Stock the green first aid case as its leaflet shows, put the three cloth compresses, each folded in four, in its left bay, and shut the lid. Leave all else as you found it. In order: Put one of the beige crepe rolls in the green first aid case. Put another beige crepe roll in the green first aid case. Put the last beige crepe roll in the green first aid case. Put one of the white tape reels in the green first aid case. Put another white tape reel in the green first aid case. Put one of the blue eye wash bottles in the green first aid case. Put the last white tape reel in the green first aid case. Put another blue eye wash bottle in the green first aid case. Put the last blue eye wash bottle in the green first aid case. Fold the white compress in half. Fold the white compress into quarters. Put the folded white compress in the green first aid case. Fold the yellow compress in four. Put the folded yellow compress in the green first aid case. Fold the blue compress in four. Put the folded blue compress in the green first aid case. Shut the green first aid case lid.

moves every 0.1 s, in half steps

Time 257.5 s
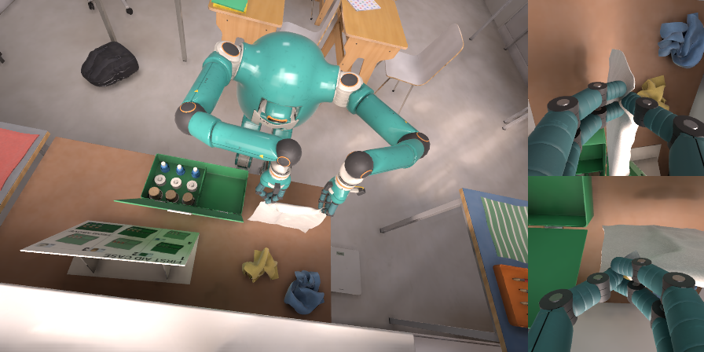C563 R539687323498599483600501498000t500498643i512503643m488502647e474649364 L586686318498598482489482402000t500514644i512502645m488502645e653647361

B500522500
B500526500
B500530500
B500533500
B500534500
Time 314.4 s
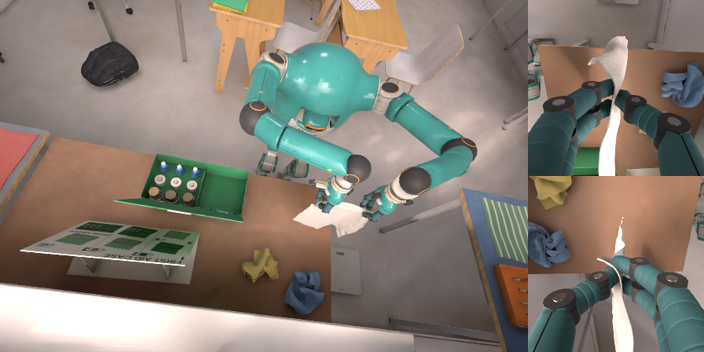C563 R583681318503600494510506599000t500496646i512504647m488505647e518636361 L621682314500600495489495401000t500506647i512495648m488494648e685639354

hold
hold
hold
hold
hold
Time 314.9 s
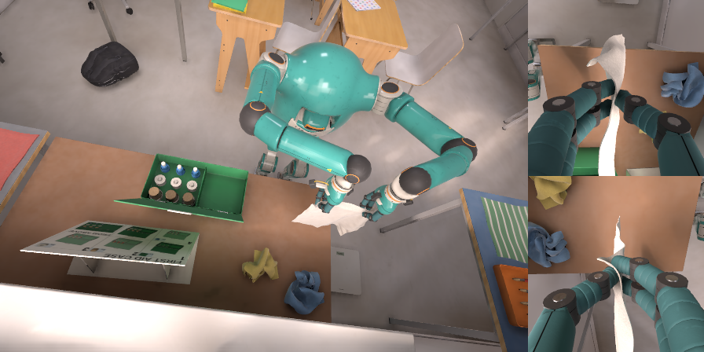C563 R583681318503600494510506599000t500496646i512504647m488505647e518636361 L621682314500600495489495401000t500506647i512495648m488494648e685639354

hold
hold
hold
hold
hold
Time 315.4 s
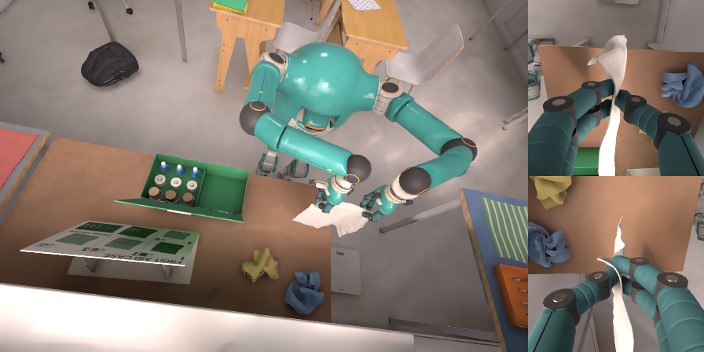C563 R583681318503600494510506599000t500496646i512504647m488505647e518636361 L621682314500600495489495401000t500506647i512495648m488494648e685639354

hold
hold
hold
hold
hold
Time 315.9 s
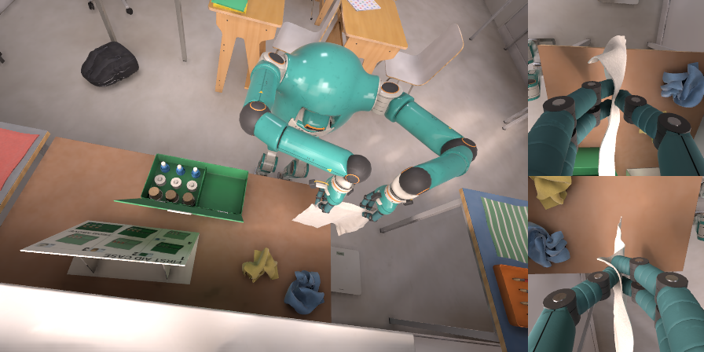C563 R583681318503600494510506599000t500496646i512504647m488505647e518636361 L621682314500600495489495401000t500506647i512495648m488494648e685639354

hold
hold
hold
hold
hold
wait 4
